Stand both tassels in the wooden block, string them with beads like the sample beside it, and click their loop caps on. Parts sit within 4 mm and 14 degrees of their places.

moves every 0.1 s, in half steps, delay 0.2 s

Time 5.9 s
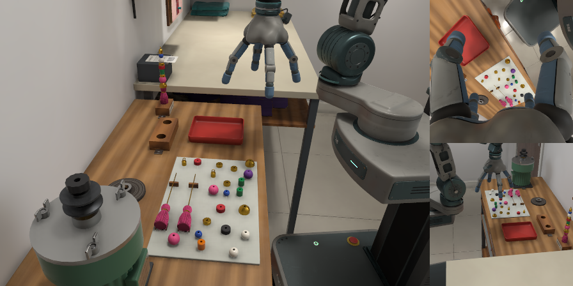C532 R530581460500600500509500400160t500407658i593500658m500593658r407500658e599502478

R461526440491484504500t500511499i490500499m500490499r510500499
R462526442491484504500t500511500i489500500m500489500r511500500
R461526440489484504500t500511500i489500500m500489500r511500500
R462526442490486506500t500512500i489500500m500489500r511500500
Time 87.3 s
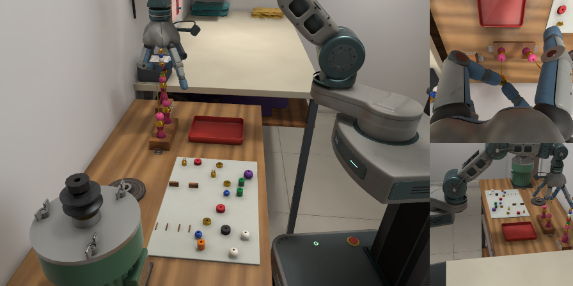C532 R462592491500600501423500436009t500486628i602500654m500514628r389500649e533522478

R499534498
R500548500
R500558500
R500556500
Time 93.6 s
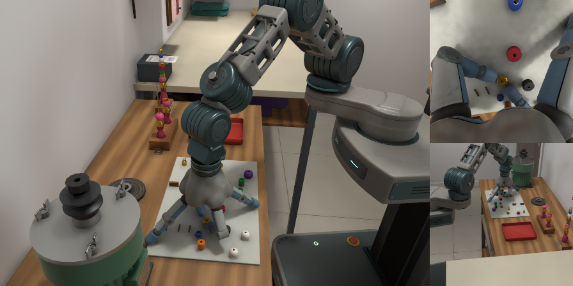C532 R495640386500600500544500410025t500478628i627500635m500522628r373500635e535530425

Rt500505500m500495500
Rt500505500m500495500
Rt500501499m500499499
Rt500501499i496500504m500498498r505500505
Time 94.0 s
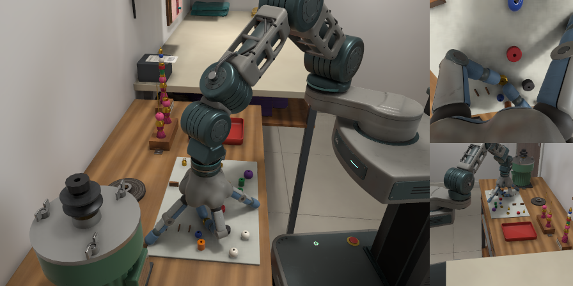C532 R495640386500600500544500410012t500485628i627500635m500516628r372500635e535530425

Rt500501498i493500507m500497497r506500506
hold
Rt500502499r507500506
Rr507500507
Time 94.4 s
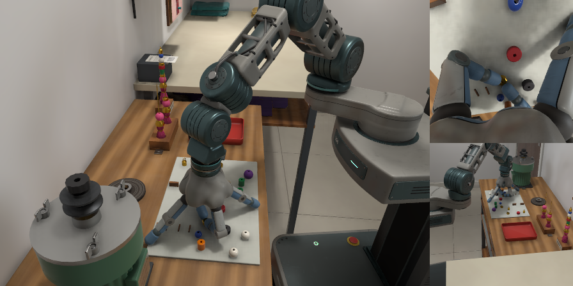C532 R495640386500600500544500410009t500486627i627500635m500515627r373500635e535530425

R503510501r507500506
R503502501i493500507
R501490502
R501480502t500502498i493500507r507500507
R496464510500504500500i492500506r507500507
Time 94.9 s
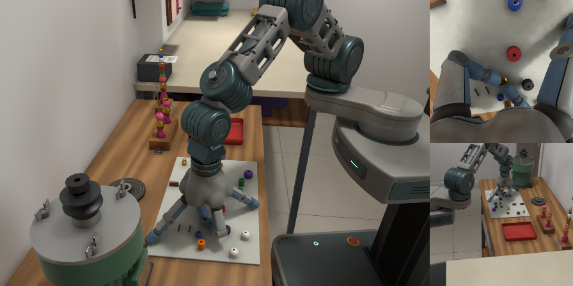C532 R495640386500600500544500410009t500486628i625500637m500515627r374500636e536529425

R489446526500514500500i492500506r508500506
R482438546500524500500i493500505r508500506
R475440562500532500500i493500505r506500505
R470446570500536500500i493500505r507500505
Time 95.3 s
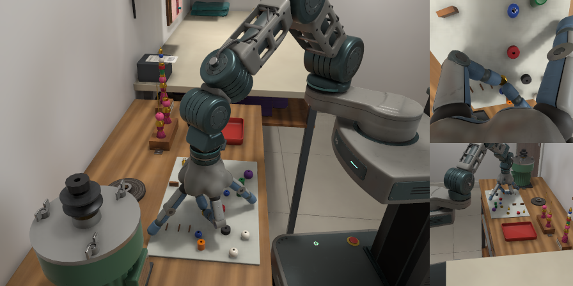C532 R494633388500600500540500408009t500487627i616500645m500515627r382500644e537525428

R467450573500538500500i493500505e509484555
R467452575502538499500i494500503r502500501
R468454577502538499500i497500502r501500501
R467458575500538500500r502500501
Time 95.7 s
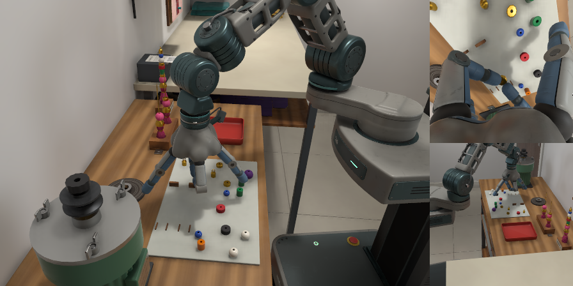C532 R488621402499600499516500401009t500487627i608500651m500515627r391500650e540520439

R467458575500538500500i497500501
R466458578500538500500i499500500r500500499
R464458579500538500500r501500501
R464460579500538500500i499500501r503500502
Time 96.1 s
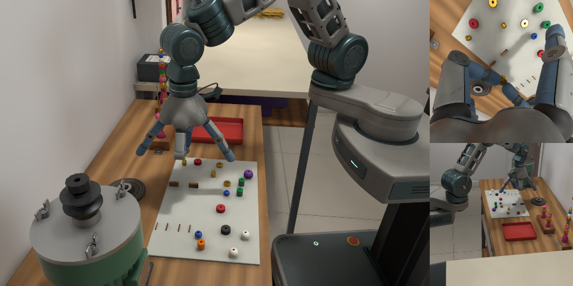C532 R482612418500600500488500401009t500487627i605500653m500515627r393500651e540517449

R466462578500538500500
R466462578500536500500r499500499
R467464580502536499500i499500500r499500499
R465466580502538499500
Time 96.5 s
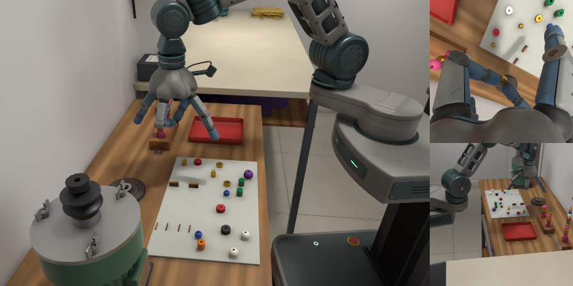C532 R474603435499600499461499408009t500487627i603500653m500515627r395500653e540515456

R464466579500538500500r502500501
R465468580500538500500
R465470580500536500500r503500501e479518530
R469476573500528500500e479520528
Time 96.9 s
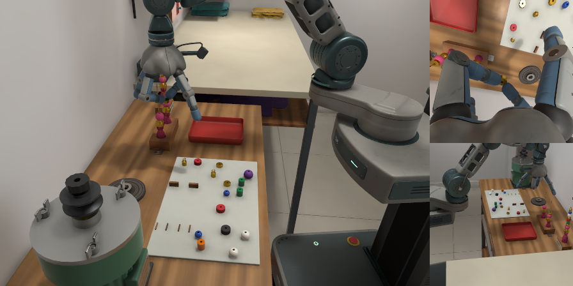C532 R467596451500600500438500422009t500487627i602500654m500515627r394500652e537516462

R473484562500516500500e481518523
R482490542e486512514
R492496518
hold
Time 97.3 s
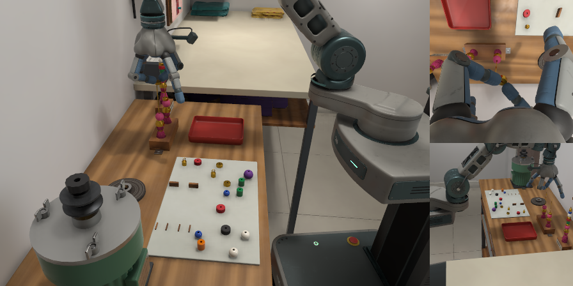C532 R461590467500600499423499436009t500487627i602500653m500515627r397500653e533520468

hold
hold
R499504498
R499508498
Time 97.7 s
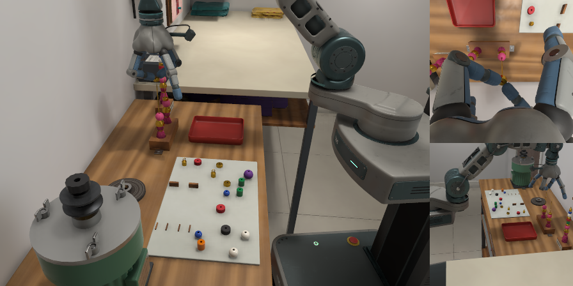C532 R460590469500600499423500436009t500487627i602500653m500515627r397500653e532520469

R499512498
R500514500
R500516500
R500518500
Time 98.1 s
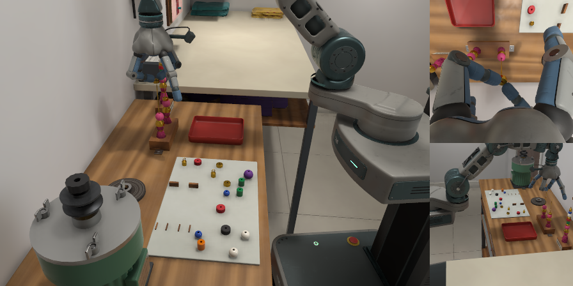C532 R459591469500600499423500436009t500487627i602500653m500515627r397500653e531521469

R502524499
R503534501
R500548500
R500558500
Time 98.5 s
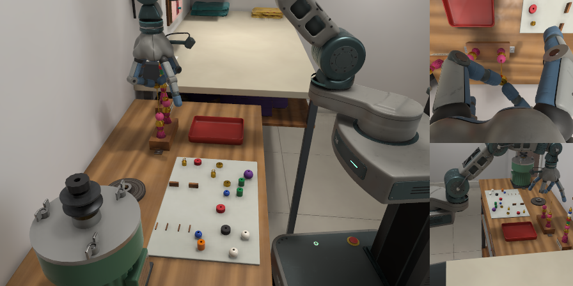C532 R460595469500600499423500436009t500487627i602500653m500515627r397500653e531521469

R499554498
R500544500
R500524500501500502500
hold
